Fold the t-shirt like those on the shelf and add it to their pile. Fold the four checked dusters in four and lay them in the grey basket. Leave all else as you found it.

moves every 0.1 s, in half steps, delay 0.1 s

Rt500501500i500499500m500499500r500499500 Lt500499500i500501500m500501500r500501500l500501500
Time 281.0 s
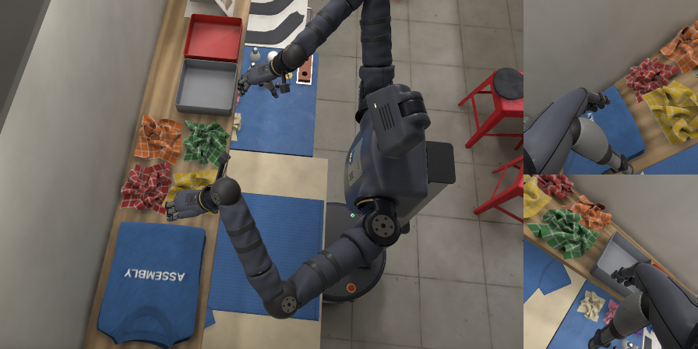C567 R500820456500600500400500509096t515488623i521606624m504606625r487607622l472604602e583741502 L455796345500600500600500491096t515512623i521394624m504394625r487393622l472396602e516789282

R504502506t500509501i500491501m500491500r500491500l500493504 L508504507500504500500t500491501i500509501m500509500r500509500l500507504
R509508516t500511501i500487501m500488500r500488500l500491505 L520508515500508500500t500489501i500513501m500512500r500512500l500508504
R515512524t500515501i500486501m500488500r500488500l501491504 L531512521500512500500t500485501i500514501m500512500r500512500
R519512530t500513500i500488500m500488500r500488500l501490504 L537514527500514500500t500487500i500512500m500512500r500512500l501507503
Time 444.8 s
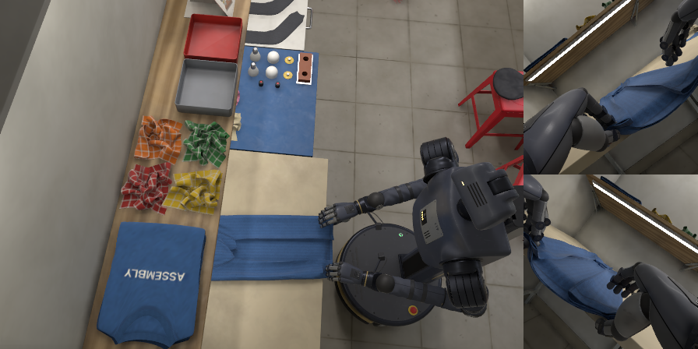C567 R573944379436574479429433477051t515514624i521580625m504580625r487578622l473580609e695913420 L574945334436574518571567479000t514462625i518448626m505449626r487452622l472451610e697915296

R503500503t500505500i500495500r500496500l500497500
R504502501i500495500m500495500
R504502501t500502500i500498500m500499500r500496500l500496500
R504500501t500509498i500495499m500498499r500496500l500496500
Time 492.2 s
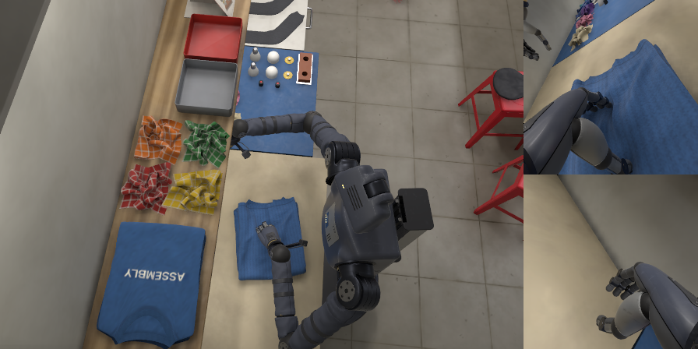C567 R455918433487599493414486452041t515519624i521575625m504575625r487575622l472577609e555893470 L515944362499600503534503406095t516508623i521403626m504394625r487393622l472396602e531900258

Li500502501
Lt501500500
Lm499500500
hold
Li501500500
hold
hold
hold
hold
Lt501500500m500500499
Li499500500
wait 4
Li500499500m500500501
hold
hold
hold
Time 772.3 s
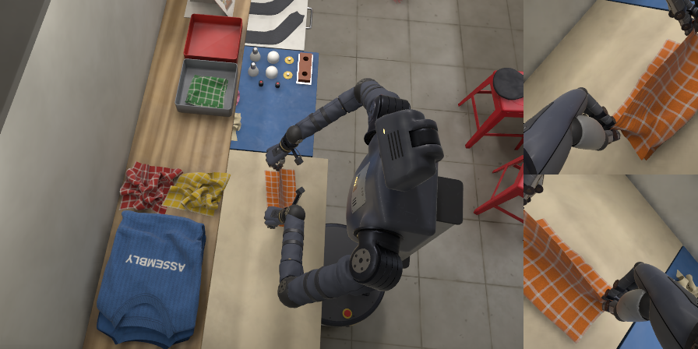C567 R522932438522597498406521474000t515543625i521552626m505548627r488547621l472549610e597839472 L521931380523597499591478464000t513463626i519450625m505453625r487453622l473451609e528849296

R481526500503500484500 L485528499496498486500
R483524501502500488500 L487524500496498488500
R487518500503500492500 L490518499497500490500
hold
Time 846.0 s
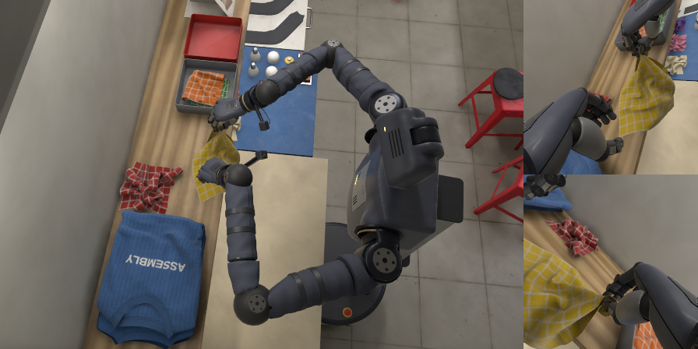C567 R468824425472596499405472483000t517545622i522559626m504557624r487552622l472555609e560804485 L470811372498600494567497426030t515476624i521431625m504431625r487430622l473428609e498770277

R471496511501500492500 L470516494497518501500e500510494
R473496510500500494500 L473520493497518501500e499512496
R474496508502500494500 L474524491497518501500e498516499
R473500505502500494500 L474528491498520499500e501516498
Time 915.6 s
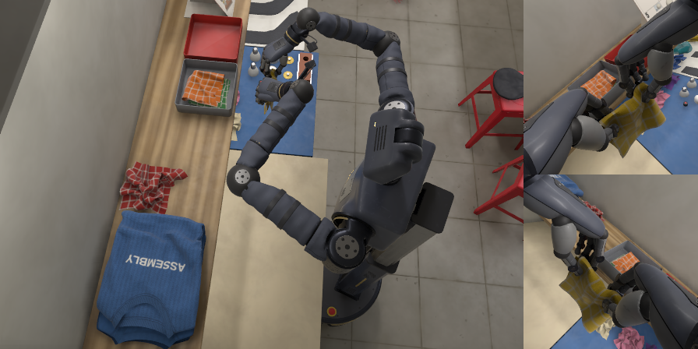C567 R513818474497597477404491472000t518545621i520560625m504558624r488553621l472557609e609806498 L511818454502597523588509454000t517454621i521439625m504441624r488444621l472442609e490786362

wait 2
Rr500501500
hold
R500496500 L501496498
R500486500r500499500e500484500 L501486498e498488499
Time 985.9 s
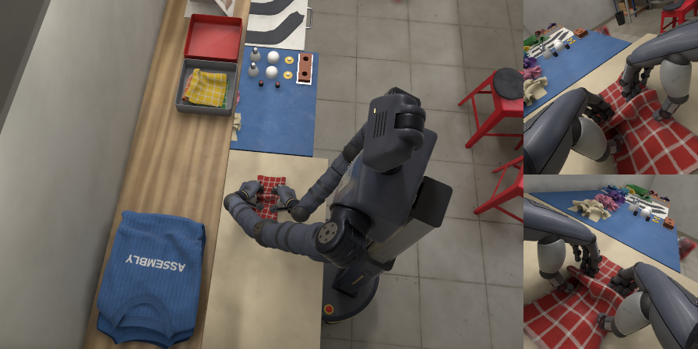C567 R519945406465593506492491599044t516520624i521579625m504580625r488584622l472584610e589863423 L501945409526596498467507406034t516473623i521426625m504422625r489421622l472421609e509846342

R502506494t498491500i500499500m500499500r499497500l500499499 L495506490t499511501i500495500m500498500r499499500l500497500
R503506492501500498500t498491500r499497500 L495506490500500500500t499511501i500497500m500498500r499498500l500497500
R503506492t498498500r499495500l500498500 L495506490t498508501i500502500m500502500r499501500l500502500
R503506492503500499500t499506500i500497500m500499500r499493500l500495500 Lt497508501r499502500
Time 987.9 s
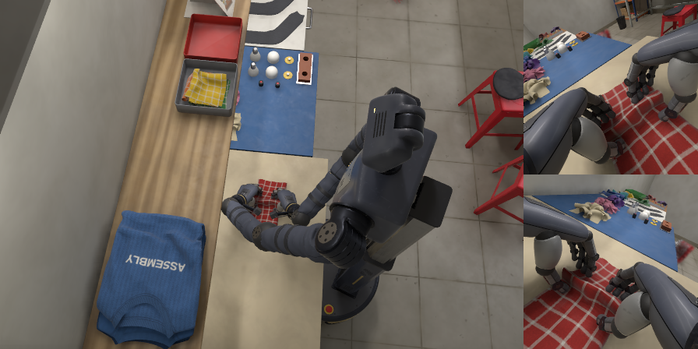C567 R519945402465593509491488599039t515520624i521573625m504573625r487573621l473575609e588863419 L500945406528596501467510406038t517480624i521427625m504427626r487427622l472424609e508847339

Rt498497500 Lm500500499
R500504500t499500500r500496500l500496500 Lt498501500m500502499r500504500l500504500
R500506500t500510498i500496499m500498499r500495500l500495500 L498508493t499490498i500505499m501504499r500506500l500507500
R500508500502500501500t501518497i500492499m500495499 L499510491t500482496i500509498m501506499r500506500
R500508500t501522495i500489498m500494499 L500508494503500499500t500479495i500511498m500506499
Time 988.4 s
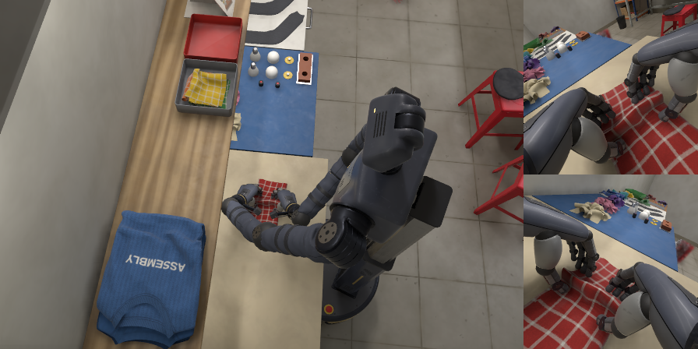C567 R519945402465593508491488599037t516521624i521573625m504573625r487571621l472572609e588863419 L500945405528596500467510406036t517479624i521428625m504428625r487430622l472428609e508847339

R499506497t501517495i500491498m500494499r500496500l500497500e487498500 Lt500484496i500508499m500505499r500503500l500502500
R499506497500500500500t501511496i500492498m500494499r500498500l500495500e484498503 L499504496t500490497i500506499m500505499r500504500l500503500
Rt500506498i500494499m500495499l500495500e487498502 L500504494500500500500t500494499i500505499m500506499r500505500l500505500
R499504496500500500500m500496500r500499500l500496500 L499504491t500495499i500505499m500506499r500505500l500505500
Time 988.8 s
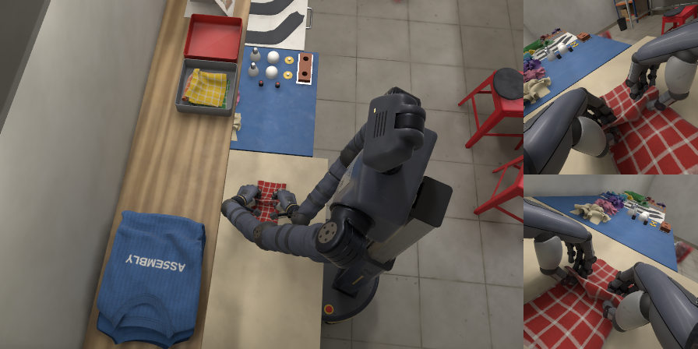C567 R519945402464593510492486599006t517542619i521562623m504566624r488569621l472569609e586862419 L500945405528596502467512406007t517458619i521439623m504434624r488434621l472432609e509847339

Rt500504500i499496500m500497500l500497500 L499504491i500505499r500505500l500504500
R499504496500500500500t500505499i499495499m500496500l500497500e493500502 L499504491t500495499i500506499m500504500r500504500l500504500
Rl500497500e493500502 L499504491501500498500m500504500r500504500
R501502498500500500500t501506498i500493498m500496499l500497500 Lt500494498i500507498l500503500
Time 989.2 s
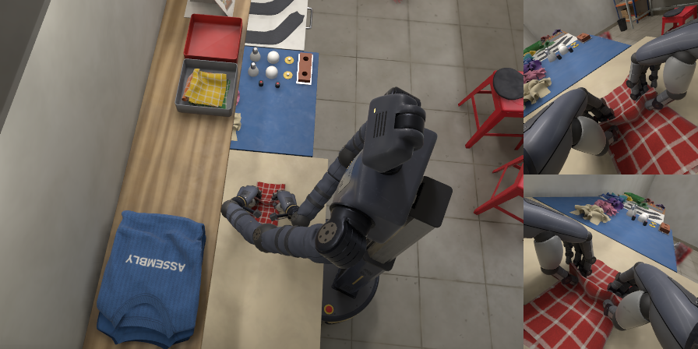C567 R519945401465593511491485598002t516544620i521560624m504562624r488569621l472564609e585862419 L500945404528596503467512406002t517457620i521441624m504439623r488439621l472438609e508848337

Rt501507498m500496499l500497500 L498502493t500493497i500508497m500504499r500504501l500503500
Lt500492497i500508498m500504499
Ri500493498
Rt501508497i500492498m500496499l500499500 Li499509497m500504499
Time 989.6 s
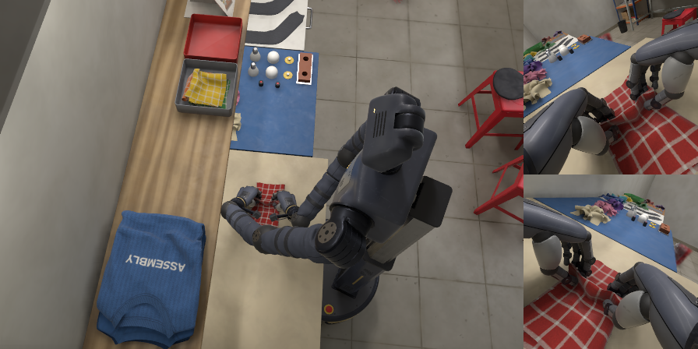C567 R519945401465593512491484598001t516544620i521560624m504560624r488568621l472560609e584862419 L500945404529596504467513406001t517457620i521441624m504441624r488442622l472441609e508848337

Rr500499500l500499500 Lt500491497i499509497m500505499r500503500l500501500
Ri499491498l500498500 Lt500490497i499510497l500502500
Ri499491497m501495499
Rt501509497 Lm500505498r500503499
Ri500491497l500499500 Lt500489495i500512496l501502500
Rt501510496m500495498
Ri500490497 Lr500502500
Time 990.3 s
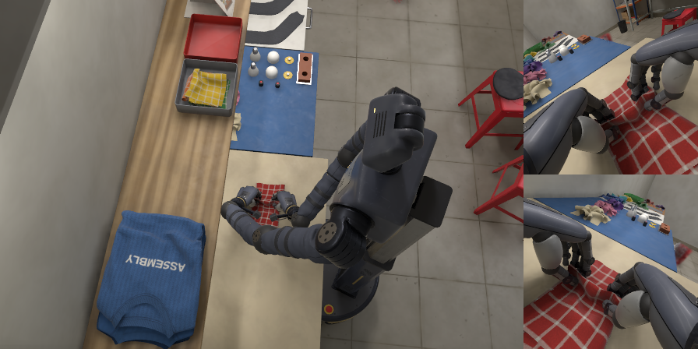C567 R519945401464593512491484598000t516544621i521559625m505559625r488567621l472558609e584862419 L500945404529596504467513406000t517457621i521441625m504443625r488445622l472444609e508848337

Rt501510496l500499500
R502498501 L498502495
R503490503496498499500 L499494496496498501500m501505498
R505480504494494498500t500507497i499492497 L501482498495496502500
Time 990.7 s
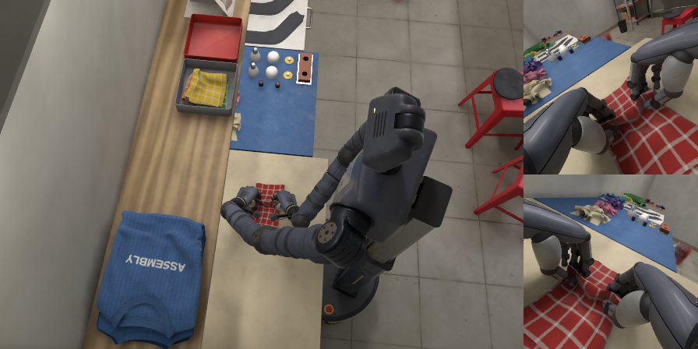C567 R519945401465593511491485598000t517543621i521559625m504559625r488567621l472557609e584862419 L500945404529596503467513406000t517457621i521441625m504443625r488446622l473445609e508848336

R506472506494492498500t499501500i499495499m500498500r500501501 L504472501495494502500t500492497i499509497m500504499
R508468507494492498500t499500501i499496499 L506466502493494502500t499498500i499506498m500502499
R508466507492492497500t499501500 L506464502493494502500t499499500
R508464507491492497500i500495498m500498499r500499500l501499500 L506462502493494502500r500501500
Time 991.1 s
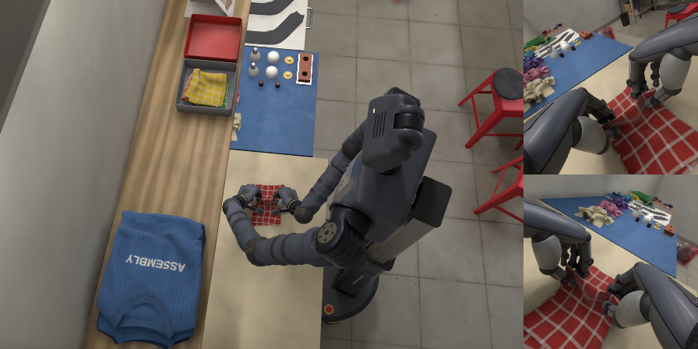C567 R520938402466594505485490598002t516541622i521558625m504558625r488568621l472557609e589863427 L501939404527596499471507405001t517458622i521442625m504443625r488447622l473445609e503846327

R509462510491492497500t500504499m500497499l501498500 L504460501493494502500t499497499
R509462511492490497500e514492547 L506462502493494502500t499494498i500506498m500503499e467470478
R509464511495488496500t500505498l500499500e510490546 L506462502495492502500t500492497i500508497e468468483
R509464511495488496500t500506498i500494498r500499500e511490542 L506464502496492501500t500490496i500509497m500504499
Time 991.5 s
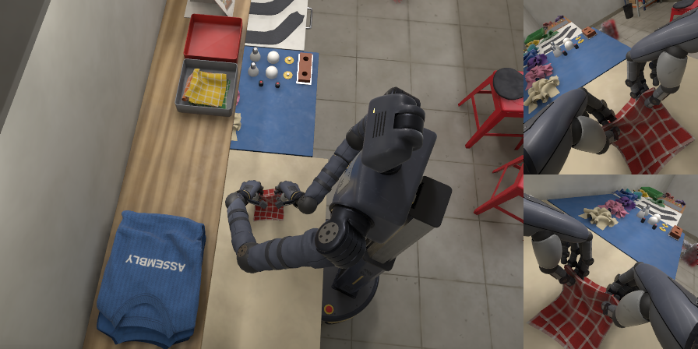C567 R522930404468595496478497598001t517541623i521558625m504557625r488567621l473555609e593861437 L502930404525597496476502403001t517459622i521442625m504444624r488448622l473445609e496841320

R509468510497488497500t499504499i500495499e512490538 L506466502498492499500t500488496i499510497
R509472511499488497500t499506498i499494498 L505470504498492499500t500486494i499511496m500505498
R508474513499488497500t500509497i499493498m500497499r500499500 L507474504497490501500t500485494l500501500
R509476516499486497500t500511495i499491497m500496498r500498500l500499500 L506476506499488502500i499512496m500505498r500501500
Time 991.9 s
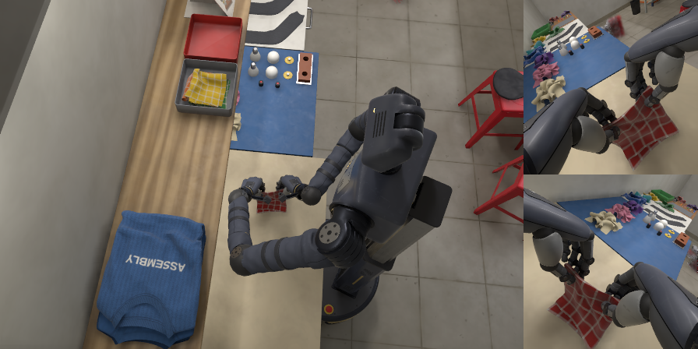C567 R524923407471595491469499595001t517541623i521558625m504557625r488566621l473555609e595859445 L504923405526597495482500402000t517458622i521442625m504444625r488448622l473445609e491835317

R511480518501484498500t500513495i500490497m500495498 L508480509500488500500
R512480521501482498500t500515494i499489496r500498499 L509480511500486500500l500501500
R512480525501480496500r500498499 L509482511499484502500t501485494m500506498r500501500
R512482527503480497500t500516494i499488496m501495498 L511482512499484502500e489486502
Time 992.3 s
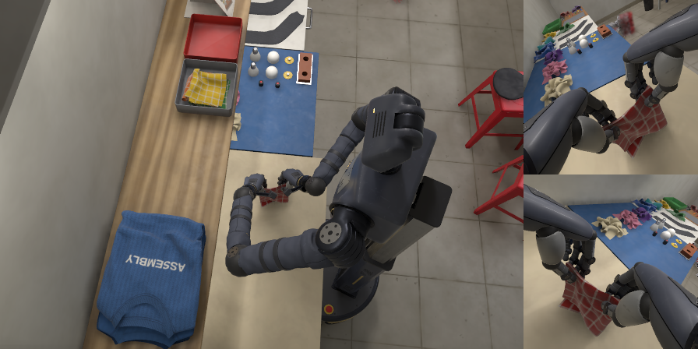C567 R526918411474596488457500590000t517542623i521558625m504556625r488564621l472554609e598856454 L507918407525597498492500400000t517458622i521442626m504445625r488449622l473447609e488832316

R511484529503480497500t501516493 L509482516500484500500t501484494l500501500e492490504
R511484531501478498500m500494498 L509484516500484500500i499513495r500501500e502502501
R510482533501476498500t500516493l500499500 L511482518499484502500e510512495
R508482532501478496500i499487495 L511482518499482502500t501484493i500514495m501506497l500501500e516520491
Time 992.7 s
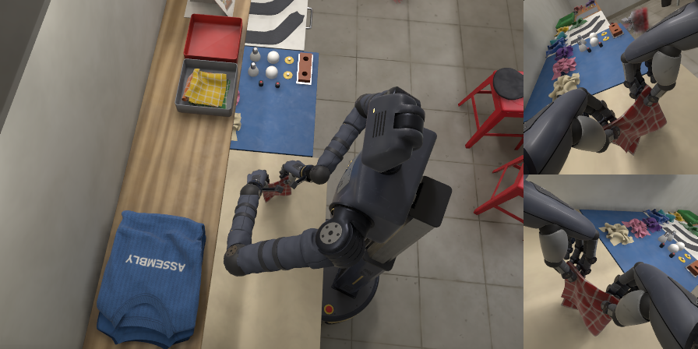C567 R528914417478596485443500582000t517542623i521558626m504556625r488563620l472554609e601850464 L510914410525597501504500400000t517458623i520442626m503445625r488450622l473448609e487830316

R507482534503478497500t500517493 L511482518499482502500i500514495
R505480534503478499500m501494497e509458549 L509480518499482502500
R504476533501478498500 L506478519499482502500t499489496i499511496m500505498
R503480528501482498500 L505480516500484500500t500487495i499512496
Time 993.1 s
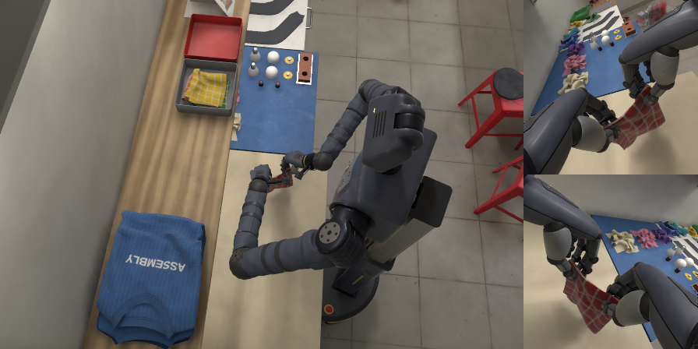C567 R530910424482597483430500571000t517542623i520558626m504556625r488563620l472553609e603842474 L512910414524597504517500402000t517458623i521442626m504445625r488450622l473448609e491835315

R502490518500490500500 L503488510t500485493i499513495m500506497
Lt500483493i499514495m501507497r500501500
hold
hold
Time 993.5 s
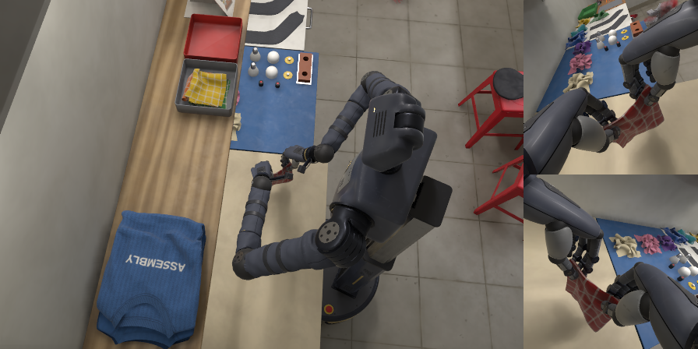C567 R530907427484597482425500566000t517542623i520558626m504556625r488563620l472553609e605837479 L513908417524597505523500403000t517458623i521442626m504445625r488450622l473448609e493837314

hold
hold
Ll500501500
L499502497
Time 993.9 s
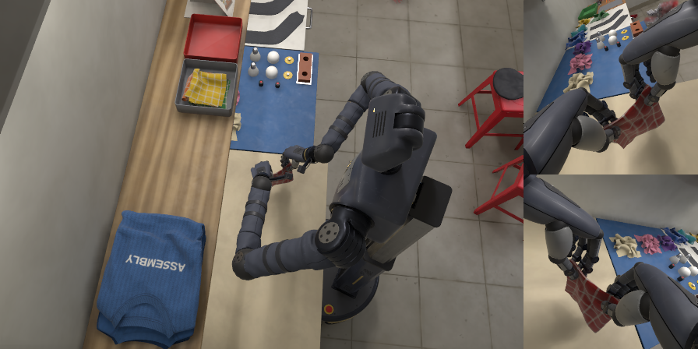C567 R530907427484597482425500566000t517542623i520558626m504556625r488563620l472553609e605837479 L513908417524597505523500403000t517458623i522442626m504446626r488451622l473448609e493837314

hold
hold
hold
hold
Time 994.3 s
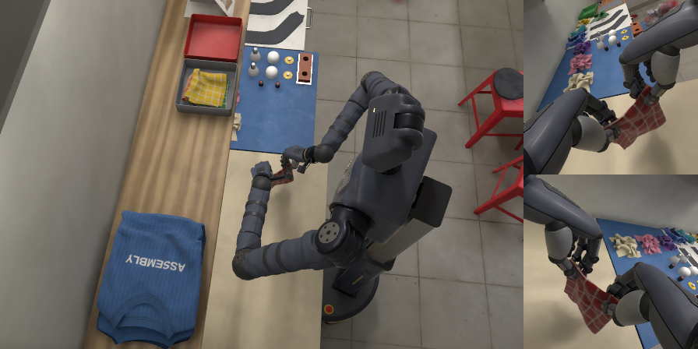C567 R530907426484597482425500566000t517542623i520558626m504556625r488563620l472553609e605837479 L513908416524597505523500403000t517458623i522442626m504445626r488451622l473449609e493837314

hold
R499490510502494501500 L501490504499494502500
R497480520502488501500 L501478509501490503500
R499472527500484500500 L502472513502486501500t500486494i499513495m500506497
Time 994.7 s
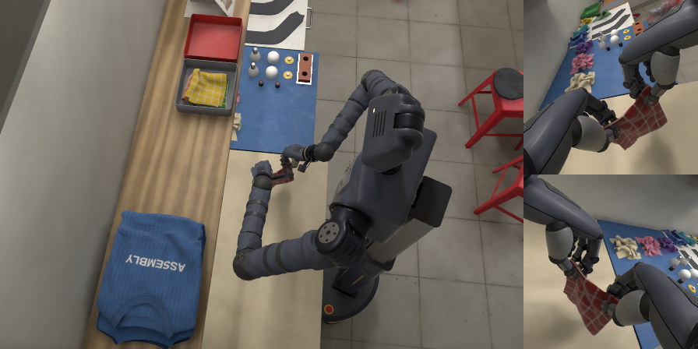C567 R530906428484597482423499564000t517542623i520558626m504556625r488563620l472553609e605836480 L513906417523597506526500403000t517458623i522442626m504445626r488451622l473449609e494838314

R498468531502482501500 L503470516500484500500t499488495i499512496m500505497
R497466533502480501500 L506466519499484502500t500486494i499513495m500506497
R497464535502478501500 L506462521501482503500t500483493i498514495
R495460539502478501500 L506460521502480501500
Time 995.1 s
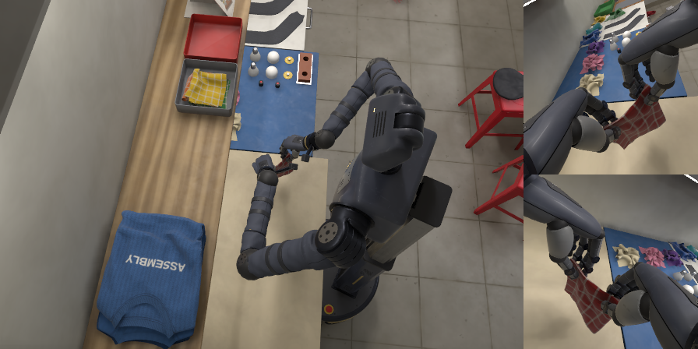C567 R529899434487597481415499552000t518542623i520558626m504556625r488563620l472553609e608828487 L514899421521597510537501407000t518459623i522442626m504445625r488451622l473449609e496841315

R495456539502476501500 L505458523502480501500t499489496i499511496m500505498
R495454540501474503500 L506456525501480503500t500487495i499512496
R495454540501476503500 L506454525501480503500t500484494i499513495m501506497e509508529
R493454540501476503500 L509452524501480503500t500482493i499514495m501507497e506504532
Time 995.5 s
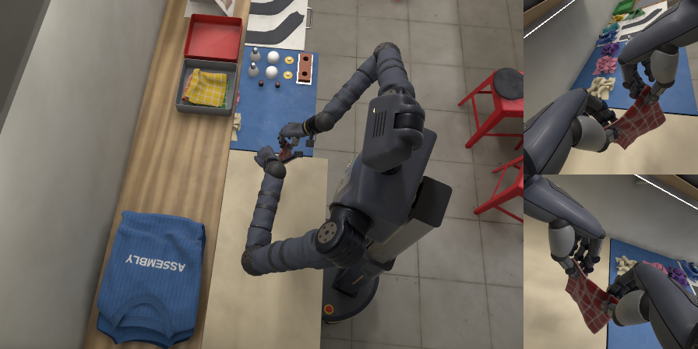C567 R529889442489597480407497535000t518542623i520558626m504556625r488563620l472553609e612815493 L515889427519597515551503414000t517459623i521442626m504445626r488451622l473449609e500844319

R493452540502476501500 L507452523501480503500
R492452537502476501500 L507452523499480502500t500485494i499513495m500506497r500501500
R492452535501478503500 L507454523500482500500t499487495i498513496m500506497
R492452535499480502500 L505452523502484501500t499493498i499509497m500505498
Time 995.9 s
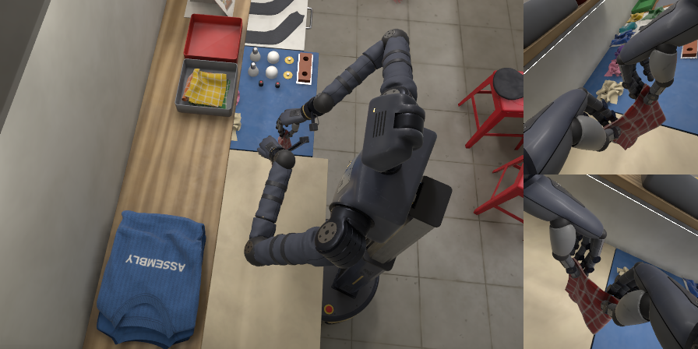C567 R527879450492597479402496518000t518542623i520558626m504556625r488563620l472553609e616803497 L516879432515597518564504423000t517458624i522442626m504445626r488451622l473449609e502845326

R492452531500482500500 L506454521501486503500
R490454528502484501500 L504454518499486502500t499491497i500510497l500501500
R491454526501484503500 L502454518499488502500t499492497i499509497r500501500
R491452526501486503500 L502454518501488503500e499486540
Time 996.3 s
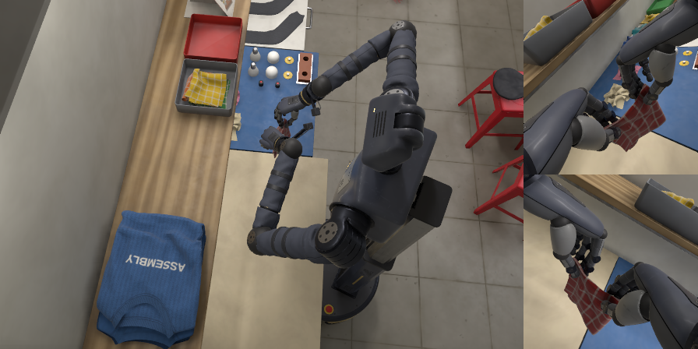C567 R526869456494597478400495505000t518542623i520558626m504556625r488563620l472553609e620794499 L517869437512597520572505431000t517459624i522443627m504446626r488452622l472450609e504845335

R491452526501486503500 L501452517501488503500
R489450526501486503500 L501450517499488502500t499490497i499510497m500505498
R487450525501486503500 L501450517499488502500t499488496
R488450523502486501500 L498450518499490502500t500486495i499512496m500506498
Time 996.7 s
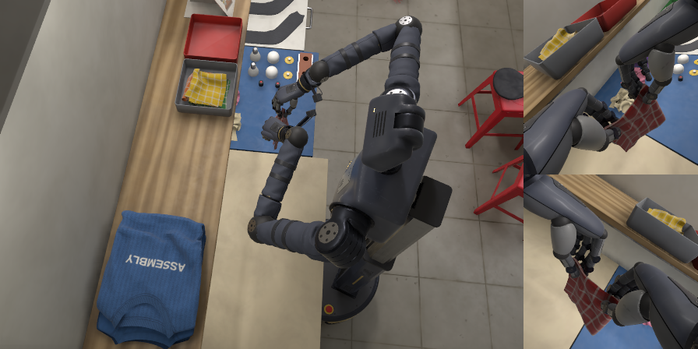C567 R524858461494597478400493494000t518542623i520558626m504555625r488563620l472553609e622789499 L517858441508597521578507438000t517459624i521443627m504446626r488452622l473450609e504842344

R488448523502488501500 L497452516499490502500t499488495i500511496r500501500l500501500e486468540
R486448523499488502500 L495450515501490503500t500485494i500512495m501506497e474454538
R485448520499488502500 L495450515499492502500t499487495i499511496e473450537
R485450518502490501500 L495450513499492502500t499485495i499512496m501506497e474448533
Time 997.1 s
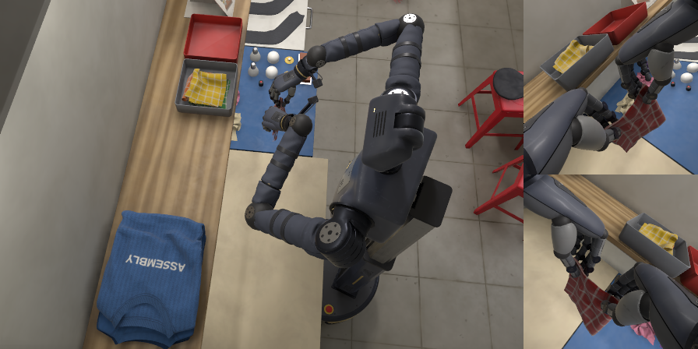C567 R521847465496597478402492484000t518542623i520558626m504555625r488563620l472553609e623786499 L517847445505597522582508444000t517459624i522443626m504446626r488453622l472451609e502835353

R485450518502492501500 L495452513500492500500t499487495i499511496e475448530
R486450516500494500500 L492452512500494500500t499485494i499513495e476446526
R485452514500494500500 L490452511500496500500t500483494i498514495m500507497e477446524
R483452513500494500500e484488503 L488452511500496500500t500481492i498515494m500507496e476444519
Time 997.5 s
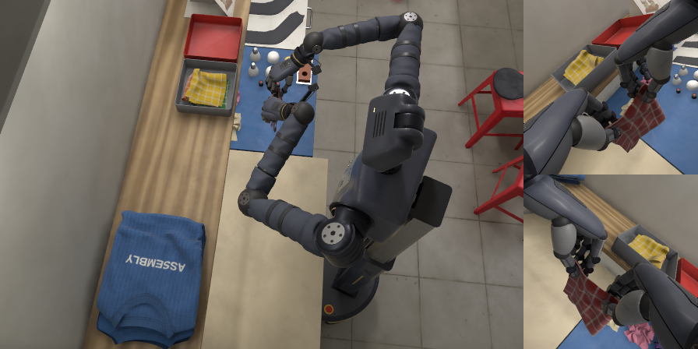C567 R519836468497598478403492478000t518542623i520558626m504555625r488563620l472553609e622785499 L515836449504597522585509448000t517459624i522443627m504446626r488453622l472451609e497824360

R481452513500496500500 L486452510500496500500t500479491i499516494m501508496e479442518
R479450512500496500500 L482452509500496500500e478440514
R477450511501496498500 L480452510500496500500e478438509
R475450512t499514494i500488496m500495498 L478450509499496497500t500482493i498515495e480436508
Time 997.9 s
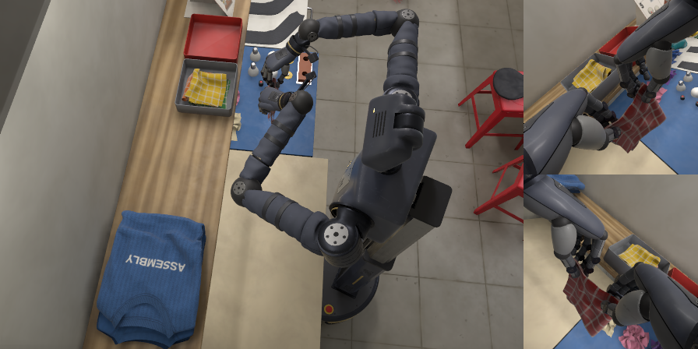C567 R515825471497597478404492474000t518542623i520558626m504555625r488563620l472553609e618783500 L512826451503597522587509451000t518459624i522443627m504446626r488453622l472451609e492811363

R473454512501498498500t498507497i500492497m500497499r500501501 L476452509t500480492i498516494e482436504
R471456509t498505498i500493498 L474456508500498500500t500479491e485444501
R471460509500498500500t498508497i500492497 L472460507500498500500e484442497
R471468509t498506498i500493498 L472468507e486448493
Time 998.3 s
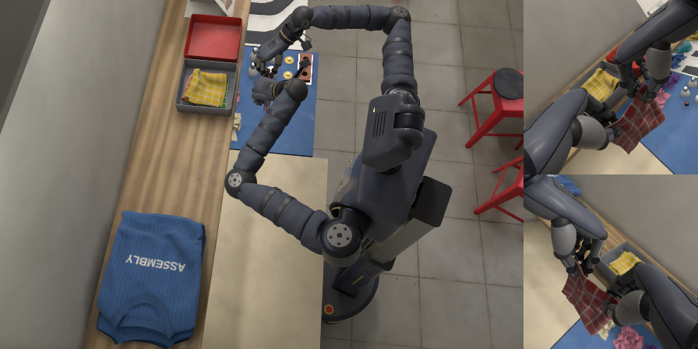C567 R509815473499598478404493473000t518541623i521558626m504555625r488564621l472553609e611781501 L506816453503598522588508453000t518459624i522443627m505447626r488453622l472451609e488797365

R470474507501498498500 L470474507e488454492
R468478506 L468480506e489456490
R466484507r500499500 L466484505e487454487
R462488506 L462486506e488460485
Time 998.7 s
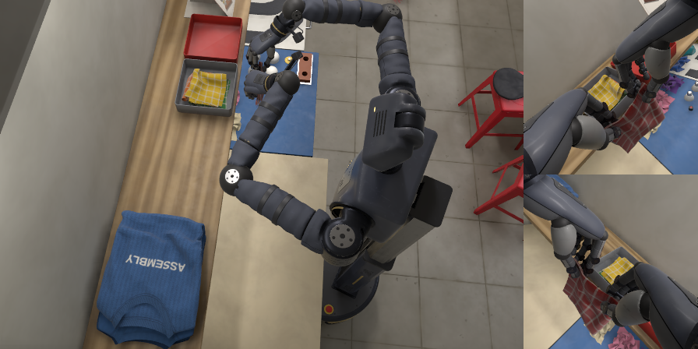C567 R502810475500598478404494472000t518541623i521557626m504555625r488564621l472553609e603779501 L500810455503598521588507453000t518459624i522443627m505447626r488453622l472451609e485786363

R460488505 L460488505e493462485
R461486508 L460488505e493462485
R466492505 L463492504e495478490
R471492505 L472492503e496492492
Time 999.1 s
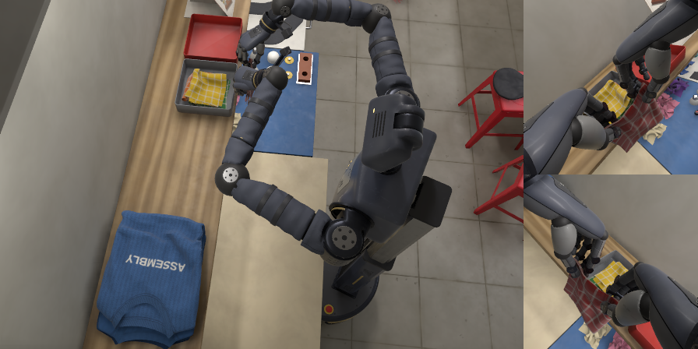C567 R493808477500598478404494472000t518541623i521557626m504555625r488563621l472553609e594778501 L491808457503598522588507453000t518459624i522443627m505447626r488453622l472451609e483778360

R477494505t498508498r500499500 L478494503
R489500501t498507498
R497498501l500499500 L498498499
Ri500493498 Lt499482492i498515494
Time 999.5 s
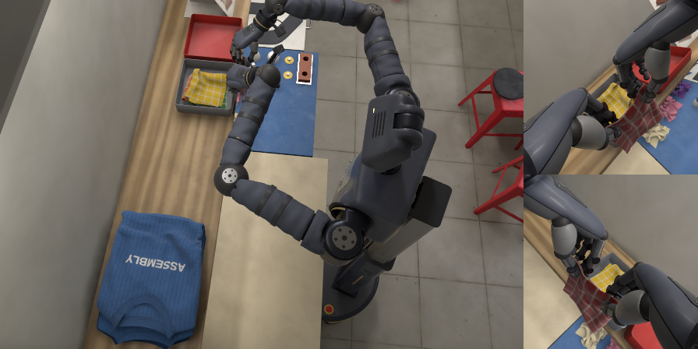C567 R489807477500598478404494472000t518541624i521557626m504555625r488562621l472553609e589778500 L487807457504598522588507453000t518459624i522443627m505447626r488453622l472451609e483776359

Lt499488496i498511496m500506497
Rt498508497i500492498 Lt499486495i498512496
Rt498507497 Lt499488496i499511496
Rt498510497i499491497m500496499r500499500 Lt499486495i499513496
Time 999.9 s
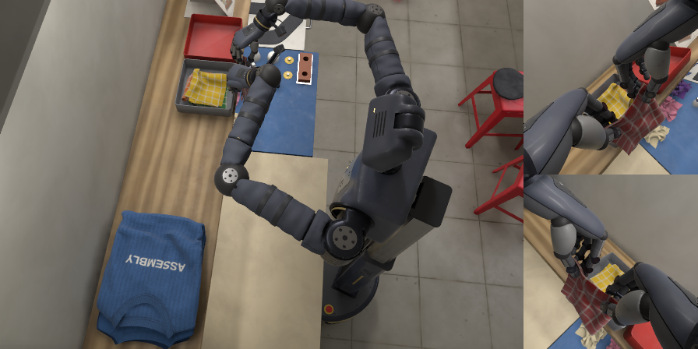C567 R489806478500598478404494472000t518541624i521557626m504555625r488562621l472552609e589778500 L487807457503598522588507453000t517459624i521443627m504447626r488453622l472451609e483776359

Rt498512495i499491496m500495498 Lt500484494i499514495m500507497
Rt499514495i499490496 Lt500482493i499515495
Rt499516494i499488496m500494498r500499500l500499500 Lt500480492i499516494m500508496
Rt499517493i499487495m501494497r500498499 Lt501478491i499517494m501509496
